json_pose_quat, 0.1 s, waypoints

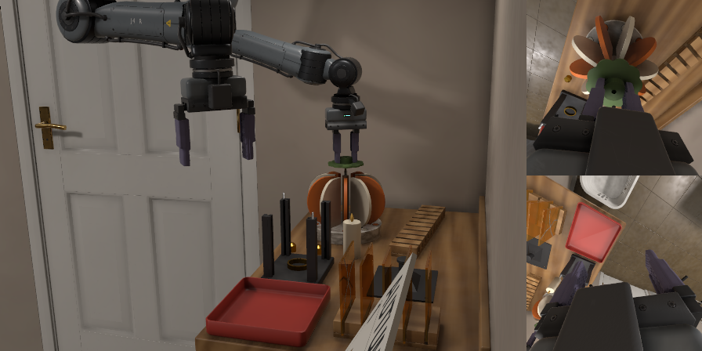R 160 -350 1120, 0 0 -100, -78 -62 0, 94. L 258 230 1000, 0 0 -100, 94 33 0, 31. Base. Camera 542 -1247 1310, -31 92 -23, 95 31 -3
{"right": {"position": [0.160, -0.350, 1.120], "rotation": [0.001, 0.900, -0.435, 0.001], "gripper": 0.094}, "left": {"position": [0.258, 0.230, 1.000], "rotation": [0.000, 0.579, 0.815, 0.002], "gripper": 0.031}, "base": [0.000, 0.000, 0.000]}

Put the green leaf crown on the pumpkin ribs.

{"left": {"position": [0.258, 0.229, 0.992], "gripper": 0.000}}
